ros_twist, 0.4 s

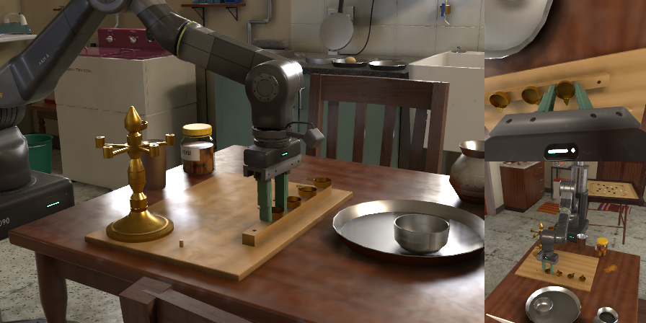R 741 85 796, 0 0 -100, -5 -100 0, 37. Base. Camera 1293 -809 1181, -55 79 -27, 83 56 -2

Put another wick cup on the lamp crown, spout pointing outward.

twist: {linear: {x: 0.000, y: 0.000, z: 0.054}, angular: {x: 0.00, y: 0.00, z: 0.00}}
gripper: {position: 0.027}
cmd_vel: {linear: {x: 0.000, y: 0.000}, angular: {z: 0.000}}
